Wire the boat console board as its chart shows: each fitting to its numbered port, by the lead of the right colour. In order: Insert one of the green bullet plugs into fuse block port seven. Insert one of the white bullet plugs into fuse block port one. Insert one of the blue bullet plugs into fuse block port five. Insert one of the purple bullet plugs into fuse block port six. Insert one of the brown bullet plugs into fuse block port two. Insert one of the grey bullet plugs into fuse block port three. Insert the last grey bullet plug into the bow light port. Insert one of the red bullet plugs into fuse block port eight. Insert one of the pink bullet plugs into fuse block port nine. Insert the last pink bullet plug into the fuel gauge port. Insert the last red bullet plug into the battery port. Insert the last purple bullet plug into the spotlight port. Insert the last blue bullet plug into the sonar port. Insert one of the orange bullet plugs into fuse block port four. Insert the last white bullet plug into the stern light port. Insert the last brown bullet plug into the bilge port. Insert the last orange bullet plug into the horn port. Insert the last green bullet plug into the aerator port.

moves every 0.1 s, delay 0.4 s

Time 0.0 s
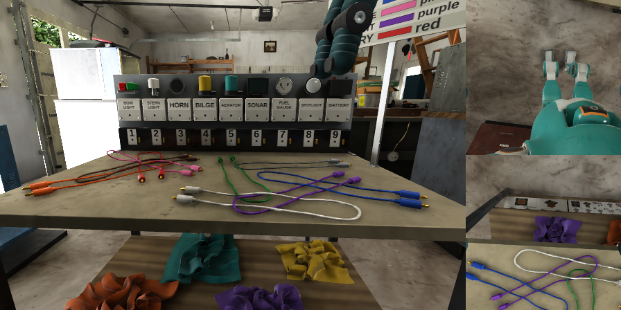C514 R535498289501600500400501494126t500425646i512574647m488574647e608452288 L454437301500600500600500505126t500575645i512426647m488426647e401415262 E497514

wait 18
Rt500501500i500499500m500499500 Lt500499500i500501500m500501500
R500499500t500509500i500491500m500491500 L500499500t500491500i500509500m500509500
R500497500t500512500i500488500m500488500 L500497500t500488500i500512500m500512500
Rt500511500i500489500m500489500 Lt500489500i500511500m500511500
Rt500508499i500490499m500490499 Lt500491500i500511500m500511500
Rt500507500i500489500m500489500 Lt500493500i500511500m500511500
Rt500506500i500489500m500489500 Lt500494500i500511500m500511500
Rt500506500i500488500m500488500 Lt500494500i500511500m500511500
R500496500t500507500i500489497m500489497e497503503 L500496499t500494500i500511497m500511497
R500488499501500500500t500508499i500489492m500489492e496507506 L500487498501500500500t500493500i500511493m500511493e501488496
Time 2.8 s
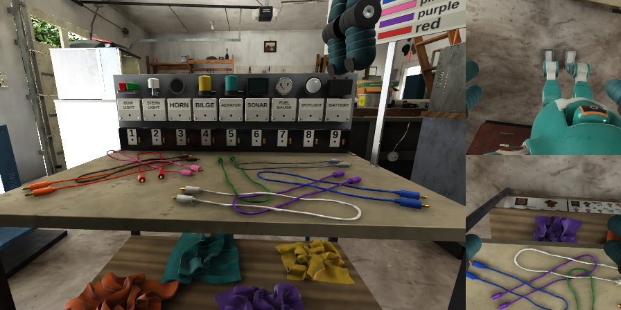C514 R535497289501600500400501494104t500438646i512560647m488560647e608451288 L454436301500600500600500505105t500562646i512440647m488440647e401414262 E497514

R500481499t500508500i500488486m500488486e495504506 L500480497t500492499i500512487m500512487e501480494
R500480500t500509498i500488487m500488487e495499503 L500480498t500491497i500512486m500512486e501479496
R500486501t500509494i500489491m500489491e495501502 L500486501t500491494i500511490m500511490e501484499
R500497501499500500500t500509490i500489496m500489496e496509503 L500498505499500500500t500491491i500511495m500511495
R500502501t500510487i500491499m500491499e497509503 Lt500489488i500510499m500510499
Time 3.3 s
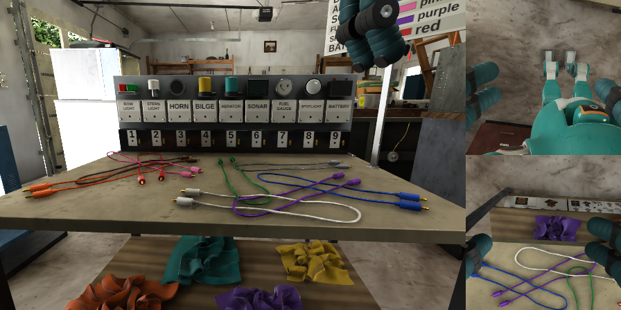C514 R535496289501600501400501494076t500448646i512542644m488542644e607455289 L454435301500600501600500505078t500552646i512458644m488458644e402414261 E497514

R500502500499500500500t500511489 Lt500489489i500505500m500505500
Rt500509493i500496500m500496500 Lt500491493i500504500m500504500
Rt500507498 Lt500493497
Rt500506500 Lt500494499i500502500m500502500
Rt500505500 Lt500495500
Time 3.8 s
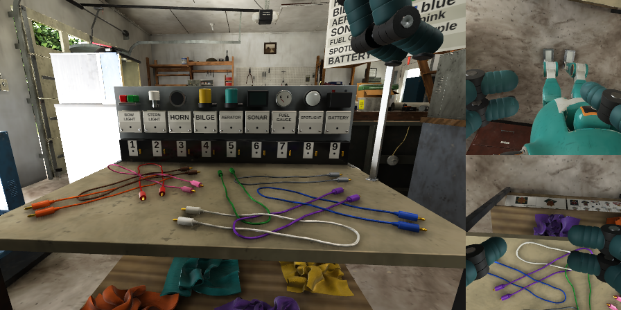C514 R535499288501600500400501494048t500461638i512526631m488526631e605465289 L454439300500600500600500505049t500539639i512473631m488473631e402416259 E497514

R500501502t500504499 Lt500496500
R498503504501500502500t500505499i500497499m500497499 Lt500495499i500502499m500502499
R497505507502500504500t500501500i500499500m500499500e502512500 Lt500500499i500501500m500501500
R496507510503500505500t500502499i500498499m500498499e503516500 L500500500t500498499i500503499m500503499
R495510513504500506500t500500501i500501500m500501500e504519499 Lt500500501i500499500m500499500
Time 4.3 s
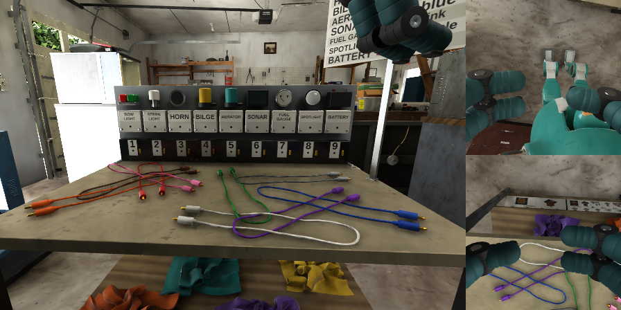C514 R535499288500600500400500494029t500475630i512521631m488521631e605465289 L454438300500600501600500505029t500525629i512479631m488479631e402416259 E497514

R495511516505500508500e506521496 Lt500499501
R495513518505501509500t500500501e509525494
R497514521506502509500e508529493
R499515523508502510500e509533490
R501516525509503510500e510534487
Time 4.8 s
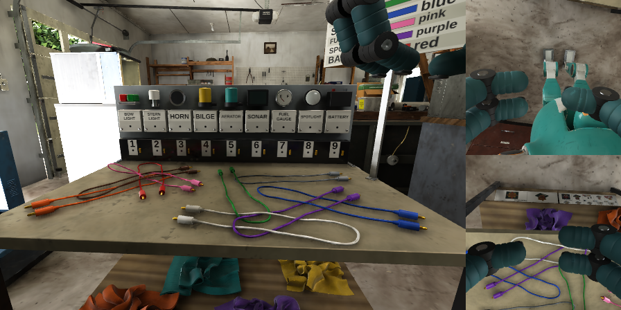C514 R533502292493600504400494494024t500478629i512519630m488519630e606471289 L454438300500600501600500505024t500522629i512481630m488481630e402416259 E497514

R505516527509505509500e511534484
R510516528510506508500e511534481
R515517528511507507500e512534478
R521517528512508505500e512533475
R527516527512509503500e512530472
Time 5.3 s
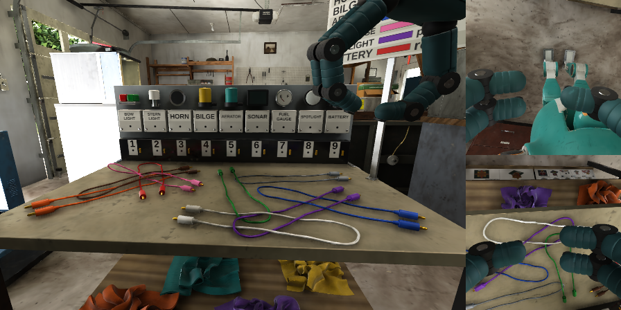C514 R531510304476596516403477495025t500478630i512520630m488520630e611487285 L454438300500600501600500505026t500522630i512479630m488479630e402416259 E497514

R531516524512510501500e512528470
R535516521511510499500e511525469
R538515518511510498500e510522468
R540514515510510497500e509519468
R540513511509510495500e508516471
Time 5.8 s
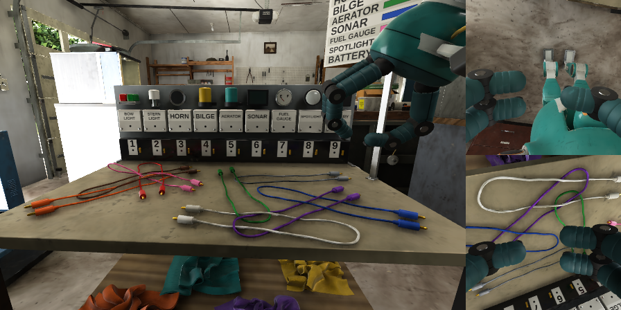C514 R540518320469587538406466502025t500478630i512520630m488520630e617505272 L454438300500600501600500505026t500522630i512479630m488479630e402416259 E497514

R538511508507509494500e507512474
R535509505506508494500e506510476
R531507503505507495500e505508479
R525506501504505495500e504506483
R518504500503504496500e503504488
